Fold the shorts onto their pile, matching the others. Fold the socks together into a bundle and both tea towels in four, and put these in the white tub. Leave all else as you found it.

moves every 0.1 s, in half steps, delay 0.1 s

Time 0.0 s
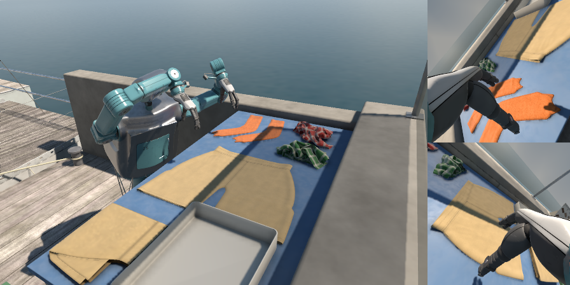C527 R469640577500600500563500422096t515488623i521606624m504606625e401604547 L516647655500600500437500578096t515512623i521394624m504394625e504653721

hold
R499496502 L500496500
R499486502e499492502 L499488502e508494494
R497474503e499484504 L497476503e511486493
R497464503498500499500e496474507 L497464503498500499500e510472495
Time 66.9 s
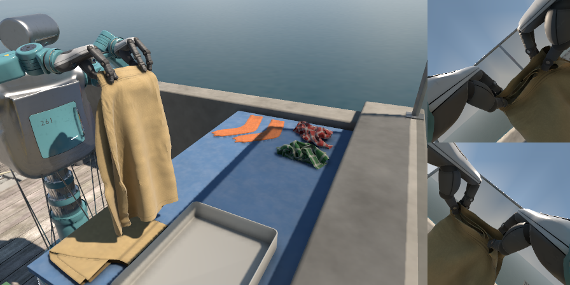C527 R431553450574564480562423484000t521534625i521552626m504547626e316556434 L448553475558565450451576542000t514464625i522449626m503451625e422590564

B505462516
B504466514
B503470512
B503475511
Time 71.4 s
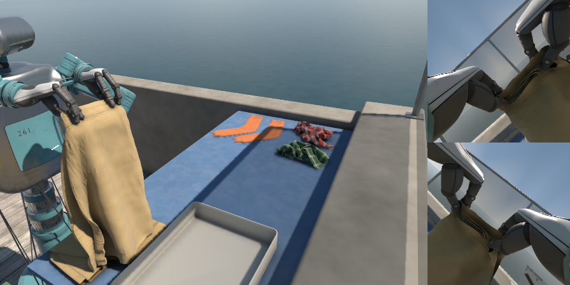C527 R411573431567573486572432486000t521534625i521552626m504547626e300564402 L426573458554573459442568544000t514464625i522449626m503451625e406600543

R476534518501500504500 L476534518503500503500
R474534517501500504500 L476534518503500503500
R473532519 L476534518503500505500
R478528518501500502500 L476530518
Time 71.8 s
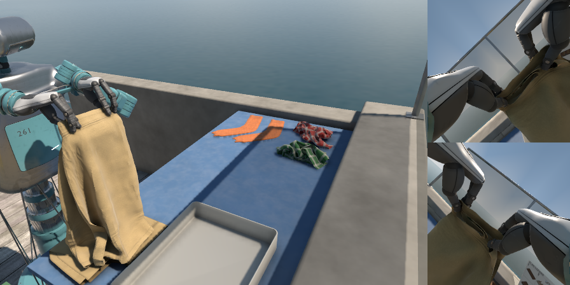C527 R407580435565575487573433486000t521534625i521552626m504547626e298566401 L422580461553575460440566545000t514464625i522449626m503451625e405604545

R481526515501500504500 L478526516501500502500
R484522512e494500498 L483520514
R486518511 L486518511
R489512509501500502500 L489514507502500501500
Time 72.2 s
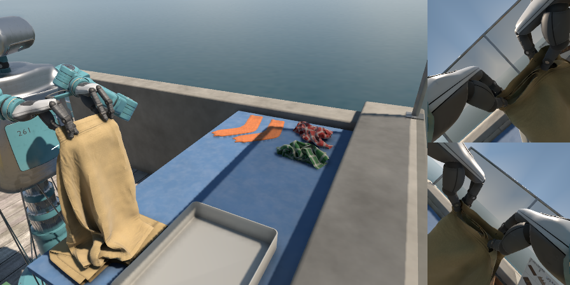C527 R403585438564576487574435486000t521534625i521552626m504547626e297568400 L418585464552576460440565546000t514464625i522449626m503451625e405608547

R492510506 L494510505
L497504503501500502500
hold
hold
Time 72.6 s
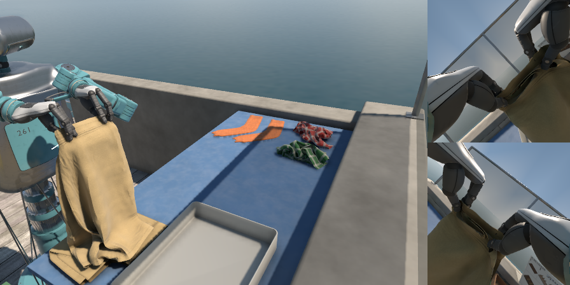C527 R401587439563577487575436485000t521534625i521552626m504547626e297568400 L416587465551577461439564546000t514464625i522449626m503451625e404609547

L500498500
hold
hold
hold
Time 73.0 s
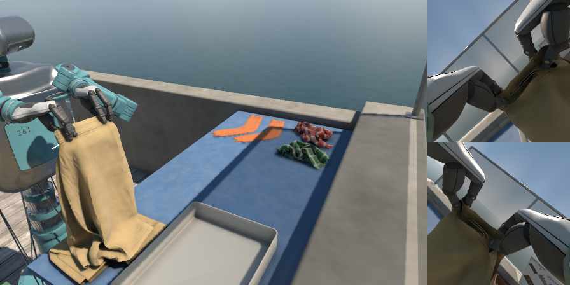C527 R401587439563577487575436485000t521534625i521552626m504547626e297568400 L416587465551577461439564546000t514464625i522449626m503451625e404609547

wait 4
R500496500 L502496499
R502492499 L505492497
R503486497499502498500 L506486495499502498500
R506482495499504496500 L508482494499504498500
R508476494499504496500 L512478493499504498500
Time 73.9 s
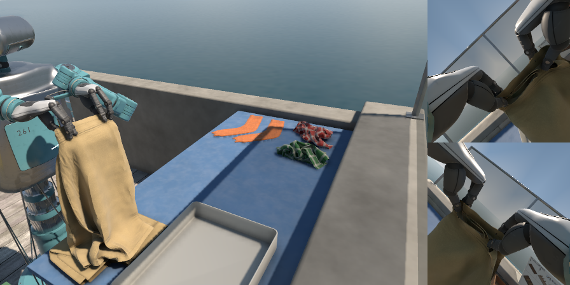C527 R402585438564576487574435485000t521534625i521552626m504547626e297567400 L417585464551576460440565547000t514464625i522449626m503451625e405608547

R508472494499506498500 L513472491497506497500
R508468494499506498500 L516466490497506497500
R509464492499506496500 L516464490497506495500
R509460492500508494500e508478509 L516462490495508494500
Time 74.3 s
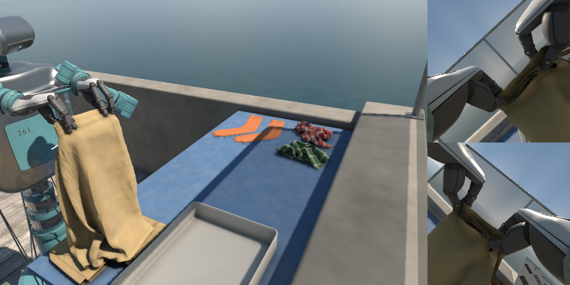C527 R404580437565575484572433482000t521534625i521552626m504547626e299566401 L420579462551575458443566548000t514464625i522449626m503451625e405605547

R508460494500508494500 L517460491495508496500e510476503
R509458497497508495500 L519458491497508497500
R509454497497508497500 L517454491497508497500
R509452497499508498500 L517454491497508497500e511460505
